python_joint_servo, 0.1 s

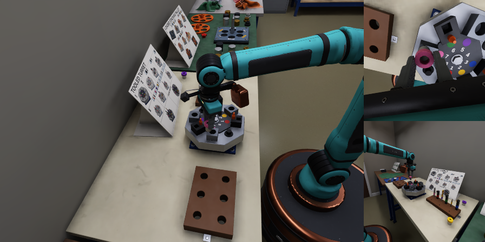R joints -11 -3 101 0 82 162, 614 105 979, 1 0 -100, 48 -88 0, 33. Camera 557 710 1573, 19 -70 -69, -98 -19 -7
arm.servo_j([-0.189, -0.058, 1.770, -0.001, 1.423, 2.832])
arm.gripper.move(0.033)

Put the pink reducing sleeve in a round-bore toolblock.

arm.servo_j([-0.175, -0.081, 1.813, -0.004, 1.408, 2.829])
arm.gripper.move(0.022)
